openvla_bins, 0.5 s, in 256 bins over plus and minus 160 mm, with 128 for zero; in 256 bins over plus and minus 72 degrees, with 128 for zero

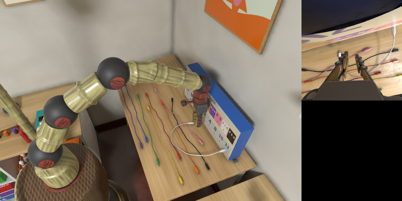R 256 116 1106, 11 69 72, 11 71 -70, 24. Camera 989, -6 -69 -72

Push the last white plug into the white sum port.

117 110 171 128 129 131 46
